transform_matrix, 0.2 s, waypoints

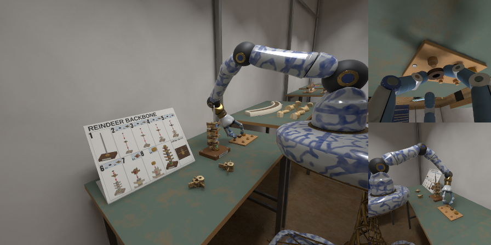R 516 -56 809, -32 -40 -86, 17 -91 37, 37, tips 0 -11 145, 27 17 148, -31 18 146. Base. Camera -63 756 1168, 78 -58 -26, -61 -79 -8
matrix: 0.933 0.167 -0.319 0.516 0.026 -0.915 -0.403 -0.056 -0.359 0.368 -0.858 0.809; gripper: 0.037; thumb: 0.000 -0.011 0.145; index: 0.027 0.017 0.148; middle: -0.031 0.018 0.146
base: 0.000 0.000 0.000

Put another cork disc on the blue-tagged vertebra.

matrix: 0.928 0.233 -0.291 0.515 0.091 -0.899 -0.428 -0.045 -0.362 0.371 -0.855 0.860; gripper: 0.022; thumb: 0.000 -0.008 0.144; index: 0.023 0.013 0.146
